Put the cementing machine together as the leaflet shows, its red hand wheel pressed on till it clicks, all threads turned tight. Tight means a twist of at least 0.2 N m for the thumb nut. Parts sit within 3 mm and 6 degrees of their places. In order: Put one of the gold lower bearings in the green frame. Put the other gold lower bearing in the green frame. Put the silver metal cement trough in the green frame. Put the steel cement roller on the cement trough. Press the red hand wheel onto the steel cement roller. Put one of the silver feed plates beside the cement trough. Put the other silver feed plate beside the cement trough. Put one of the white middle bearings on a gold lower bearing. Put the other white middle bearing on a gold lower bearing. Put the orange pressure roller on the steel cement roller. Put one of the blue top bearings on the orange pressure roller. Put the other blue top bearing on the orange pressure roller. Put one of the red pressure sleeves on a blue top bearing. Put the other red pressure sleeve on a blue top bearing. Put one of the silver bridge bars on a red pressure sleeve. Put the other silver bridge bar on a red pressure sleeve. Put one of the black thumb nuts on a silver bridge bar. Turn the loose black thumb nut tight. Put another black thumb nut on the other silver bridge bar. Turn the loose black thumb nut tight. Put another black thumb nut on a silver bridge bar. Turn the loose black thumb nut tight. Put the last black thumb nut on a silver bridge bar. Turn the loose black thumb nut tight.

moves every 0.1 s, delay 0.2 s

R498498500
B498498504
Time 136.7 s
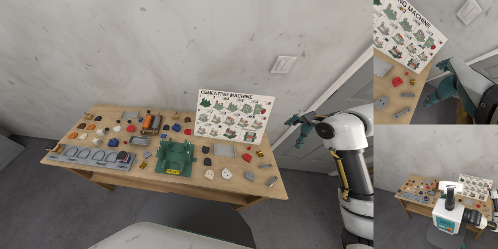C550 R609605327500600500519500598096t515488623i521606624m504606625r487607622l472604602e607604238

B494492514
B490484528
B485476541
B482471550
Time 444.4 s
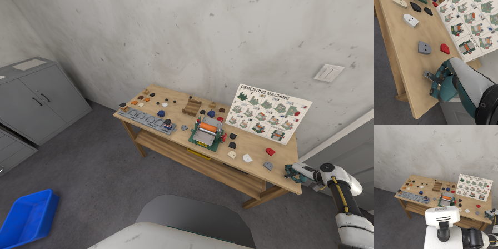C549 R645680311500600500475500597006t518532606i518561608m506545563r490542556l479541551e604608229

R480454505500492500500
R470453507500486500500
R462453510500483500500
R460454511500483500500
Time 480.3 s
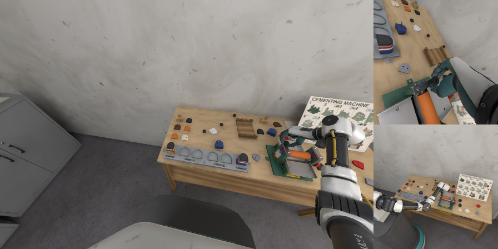C549 R634644342500600500462500593017t514532623i524562624m506565625r490540562l479540555e601604255

R498498501500541500500t504516495l500500498
R499498501500541500500t504518494i499495498m499489496r500501497l500501498
R499498501500541500500t506521492i499494497m499488495l500501498
R500498501500541500500t506524491i498493497m499486494
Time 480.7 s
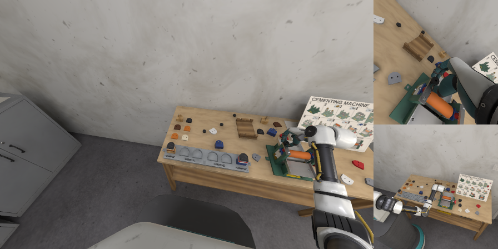C549 R634644342500600500515500599017t513531624i524561625m506565625r490540559l479540553e596612248

R500498500500541499500t507524491r499501499l500501499
R500498500500541499500t508524491l500501499
R500498500500534499500t510524491r500501499
R500497500500525500500
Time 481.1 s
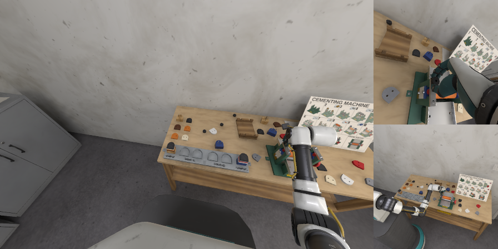C549 R634644342500600501563499577016t510532623i523560624m505565625r490541557l478541551e586618253

R501497499499518500500
R501497499499515500500t514524491r500501499
R501497499499514499500
R499498499500497500500
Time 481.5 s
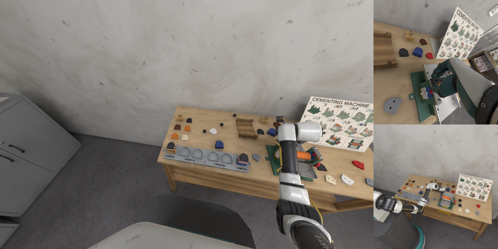C549 R634644343500600501582500557015t509532623i523560624m505565625r490542556l478542551e581619258

hold
Rt515524490
hold
hold
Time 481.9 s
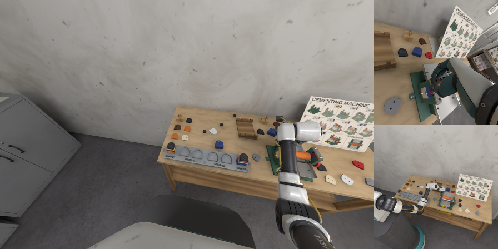C549 R634644343500600501580499559016t511532623i523561624m505565625r490543556l478542551e581619258

Rt509516495i499495498m500490496
Rt502504499i500499499m500497499
Rt499498500i500502500m500501500
Rt500497500i500504500m500503500
Rt501493500i500508501m500507500r500500501l500500501
Rt504491501i500511502m501508500r500500503l500499504
